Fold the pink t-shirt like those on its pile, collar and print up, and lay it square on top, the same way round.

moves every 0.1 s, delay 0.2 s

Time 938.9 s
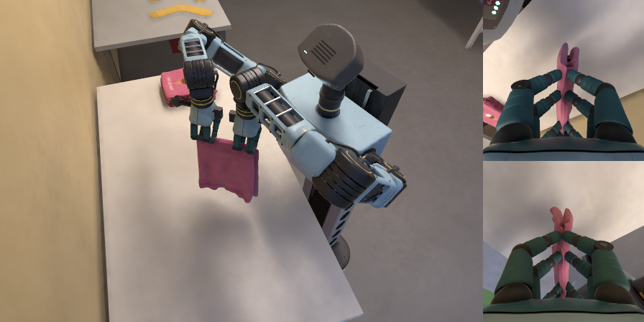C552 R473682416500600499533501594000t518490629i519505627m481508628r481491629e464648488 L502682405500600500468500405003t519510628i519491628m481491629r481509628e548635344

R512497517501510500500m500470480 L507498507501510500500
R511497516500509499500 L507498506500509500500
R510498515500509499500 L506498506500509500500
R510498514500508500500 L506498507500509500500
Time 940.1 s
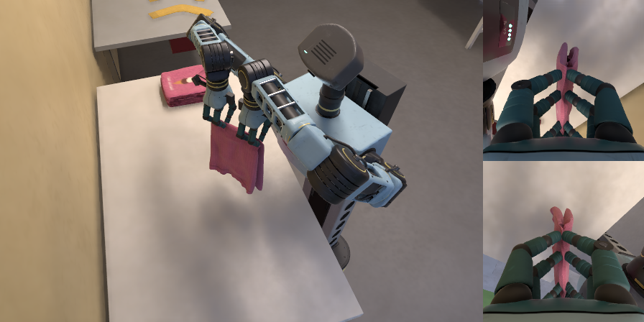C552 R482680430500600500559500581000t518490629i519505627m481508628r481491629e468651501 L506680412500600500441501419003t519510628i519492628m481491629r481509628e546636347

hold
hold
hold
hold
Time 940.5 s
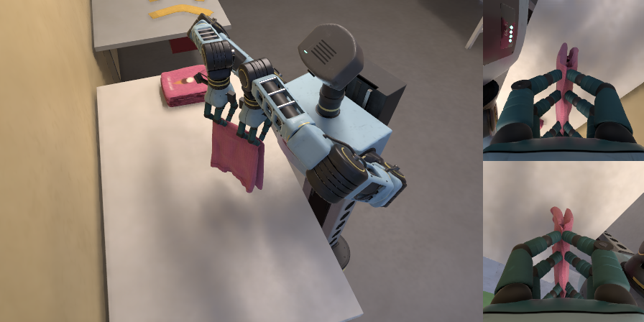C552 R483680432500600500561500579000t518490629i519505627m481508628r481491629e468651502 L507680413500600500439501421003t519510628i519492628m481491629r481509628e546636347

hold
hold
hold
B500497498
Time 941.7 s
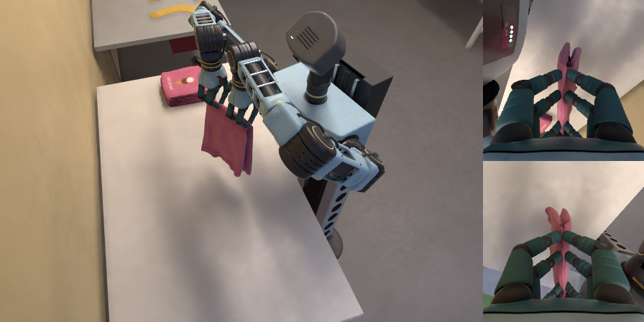C552 R476680454500600501568500573000t518490629i519505627m481507628r481491629e467651522 L498680433500600501432501426003t519510628i519492628m481491629r481509628e533636363

B491443457
B491440455
B490438454
B490436453
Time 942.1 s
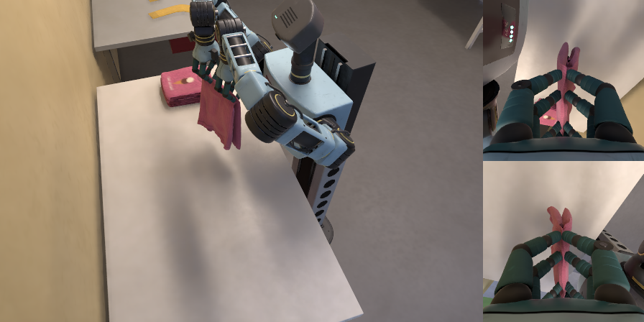C552 R469680487500600500576500564000t518490629i519505627m481508628r481491629e469651554 L489680463500600500424501435003t519510628i519492628m481491629r481509628e515636388

B489436452
B489437452
B490439454
R502499498 B491441456
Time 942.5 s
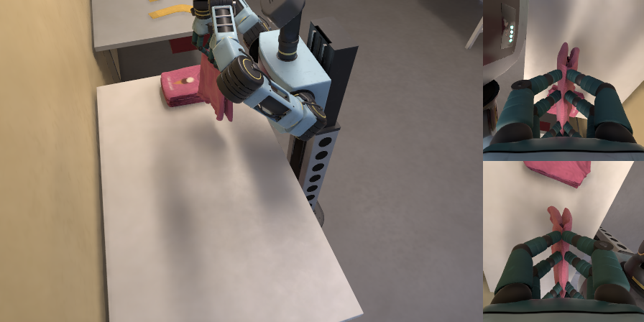C552 R466680526500600500585500553000t518490629i519505627m481507628r481491629e476651592 L482680500501600500416501447002t519510628i519492628m481491629r481509628e498636421

B491444458
B492448461
B493452464
B494458468
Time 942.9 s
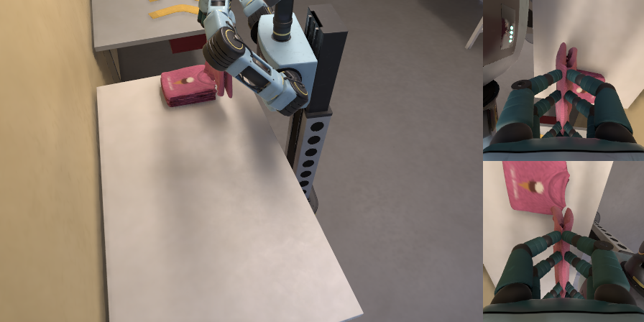C552 R469680561500600500591500541000t518490629i519505627m481507628r481491629e487651626 L481680533501600500409501458002t519510628i519492628m481491629r481509628e487636453

B494464473
B495471478
B497477483
B498485488
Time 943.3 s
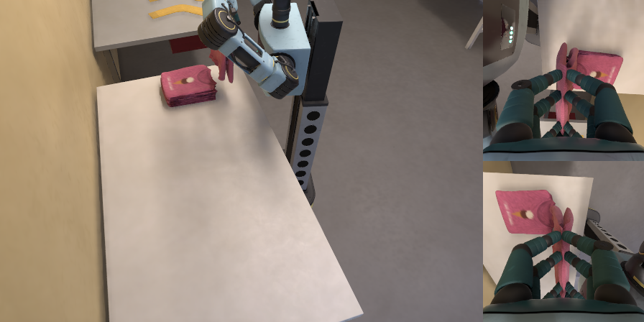C552 R473680584500600500594500534000t518490628i519505627m481507629r481491629e498651650 L483680555501600500406501466002t519510628i519492628m481491629r481509628e481636478

B499492494
hold
hold
hold
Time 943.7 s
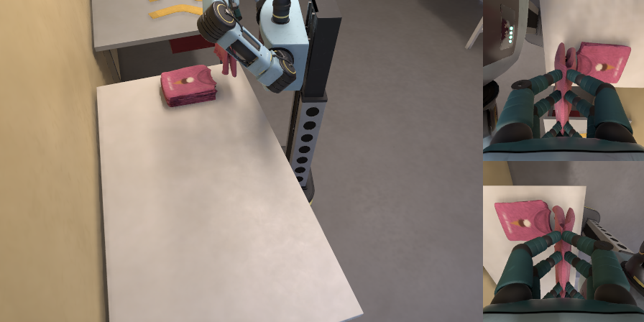C552 R475680594500600500595500530000t518490628i519505627m481507629r481491629e503651659 L484680564501600500405501469002t519510628i519492628m481491629r481509628e479636488

hold
hold
hold
hold
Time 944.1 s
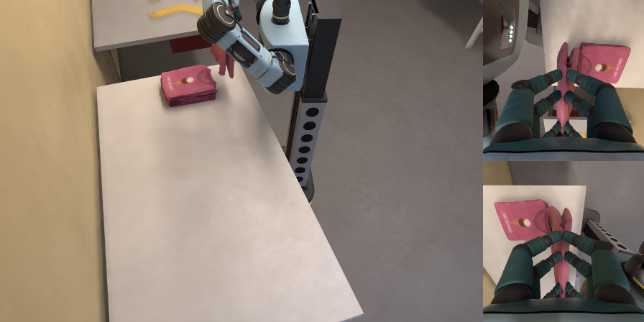C552 R475680593500600500595500530000t518490628i519505627m481507629r481491629e503651659 L484680564501600500405501469002t519510628i519492628m481491629r481509628e479636488

hold
hold
hold
hold
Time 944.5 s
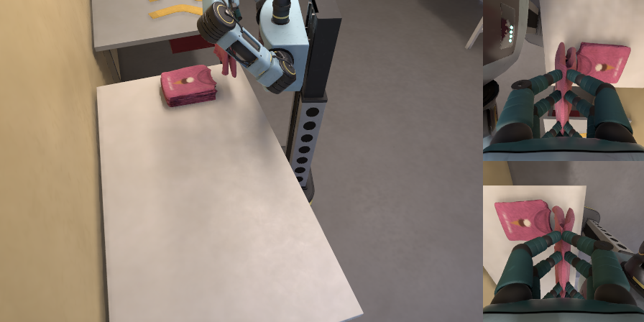C552 R475680593500600500595500530000t518490628i519505627m481507629r481491629e503651659 L484680564501600500405501469002t519510628i519492628m481491629r481509628e479636488

hold
hold
hold
hold
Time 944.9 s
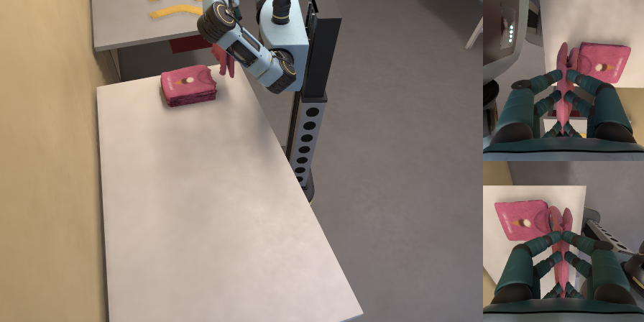C552 R475680593500600500595500530000t518490628i519505627m481507629r481491629e503651659 L484680564501600500405501469002t519510628i519492628m481491629r481509628e479636488

hold
hold
R501503500 L501503500
R501507501 L501507501
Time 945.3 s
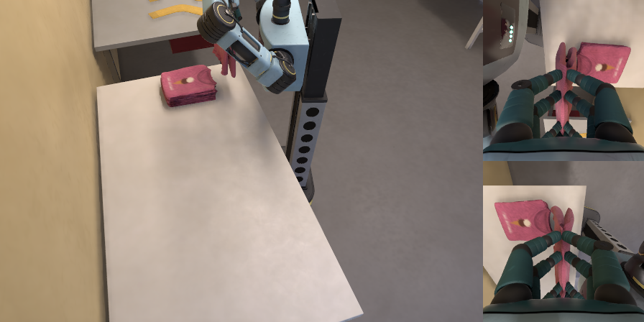C552 R475680593500600500595500530000t518490628i519505627m481507629r481491629e503651659 L484680564501600500405501469002t519510628i519492628m481491629r481509628e479636488

R501510502 L501511502
R500511502 L500512502
R500512502 L500512501
R500512501 L500511501
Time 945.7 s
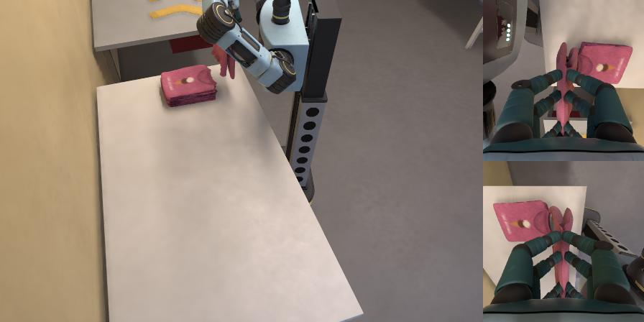C552 R475683594500600500595500530000t518490628i519505627m481507629r481491629e504653660 L484683565501600500405501469002t519510628i519492628m481491629r481509628e479636489

R500512501 L500511501
R500512501 L499512501500501500500
R499511501 L499512501
R499511501 L498512500
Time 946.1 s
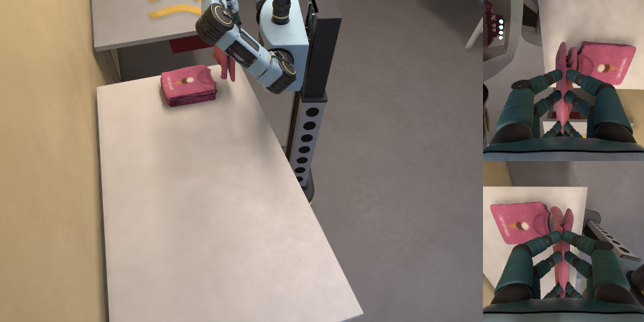C552 R475687595500600500595500530000t518490628i519505627m481507629r481491629e504655661 L484687565501600500405501469002t519510628i519492628m481491629r481509628e478637489

R498511500 L498511500
R498511500 L498511500
R498510500 L498510500
R498509500 L497510499500501501500
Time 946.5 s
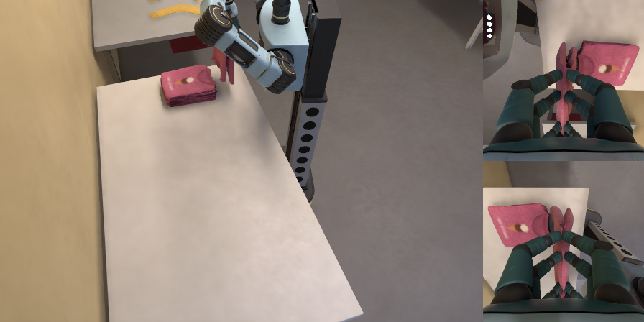C552 R474691595500600500595500530000t518490628i519505627m481507629r481491629e504657662 L483691566501600500405501470002t519510628i519492628m481491629r481509628e477639490

R497508499 L497508499
R496507498 L496507498
R493506497 L494506497
R491506497 L491506496
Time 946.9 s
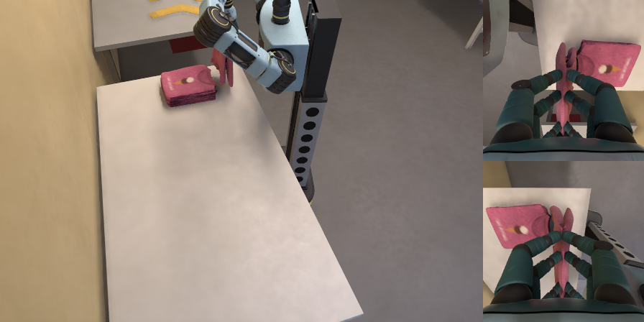C552 R472695596500600500595500530000t518490628i519505627m481507629r481491629e504659662 L481695566500600500404500470002t519510628i519492628m481491629r481509628e476640490

R489505496 L488506495
R487505495 L487505494
R486504494 L486504494
R485504493500501501500e491494493 L485504494
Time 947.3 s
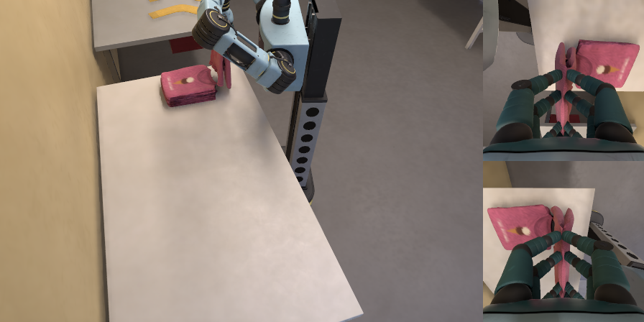C552 R469697595500600500595500530000t518490628i519505627m481507629r481491629e502659662 L478697565500600500404500470002t519510628i519492628m481491629r481509628e475641489

R484504493e491493492 L484504494
R484504494 L484504493
R485504494 L485505493
R485504494 L485505494
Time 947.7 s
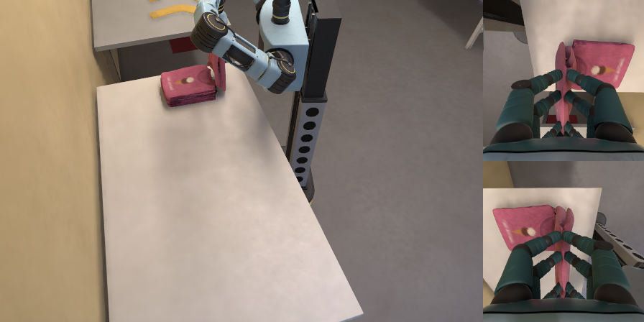C552 R463699593500600500595500530000t518490629i519505627m481507629r481491629e499657659 L472699563500600500404500471002t519510628i519492628m481491629r481509628e473643487

R485504494 L485505494
R485504494 L485504494
R485504494 L485504494
R485504494 L485504494
